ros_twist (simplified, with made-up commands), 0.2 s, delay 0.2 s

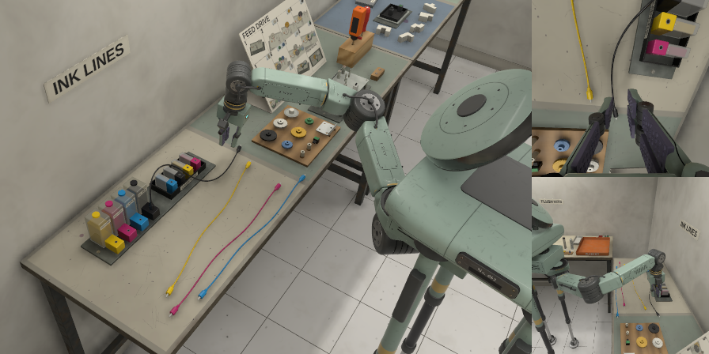R 812 17 104, 14 -1 -99, 94 33 13, 21. Base. Camera -79 922 1192, 45 -56 -70, -74 -67 6

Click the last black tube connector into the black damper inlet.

twist: {linear: {x: 0.018, y: -0.064, z: -0.060}, angular: {x: -0.05, y: 0.04, z: 0.06}}
gripper: {position: 0.021}
cmd_vel: {linear: {x: 0.000, y: 0.000}, angular: {z: 0.00}}
